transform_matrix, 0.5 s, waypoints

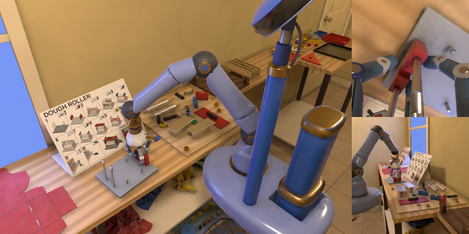R 400 318 53, 0 -8 -100, -11 99 -8, 41, tips 0 -29 146, 24 15 146, -24 15 146. Base. Camera -396 796 909, 62 -53 -58, -66 -75 -1
matrix: -0.994 -0.106 0.002 0.400 -0.106 0.991 -0.080 0.318 0.007 -0.079 -0.997 0.053; gripper: 0.041; thumb: 0.000 -0.029 0.146; index: 0.024 0.015 0.146; middle: -0.024 0.015 0.146
base: 0.000 0.000 0.000

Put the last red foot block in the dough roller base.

matrix: -0.994 -0.106 0.002 0.400 -0.106 0.991 -0.079 0.319 0.006 -0.079 -0.997 0.071; gripper: 0.046; thumb: 0.000 -0.030 0.146; index: 0.027 0.015 0.147; middle: -0.027 0.016 0.147
